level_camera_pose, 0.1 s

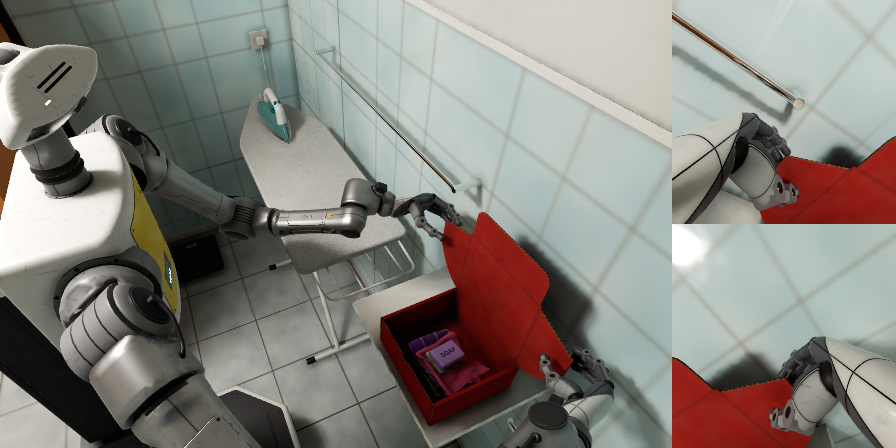R 375 744 386, -4 34 94, 100 0 5, 42, tips 14 22 134, 25 79 135, 7 80 135, -11 80 131. L 230 745 728, 64 34 -69, -73 0 -68, 41, tips 14 -22 134, 25 -79 136, 7 -79 135, -11 -80 132. Base. Camera 999, -4 70 71, 100 6 0
R594686346496534594600500505042t500500500i500500500m500500500r500500500 L558686432564534431427500432041t500500500i500500500m500500500r500500500 B500500500

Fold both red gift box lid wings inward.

R594686346496534594600500505038t500503500i500498500m500497500r500498500 L557686432564534431427500432039i500502500m500501500r500502500
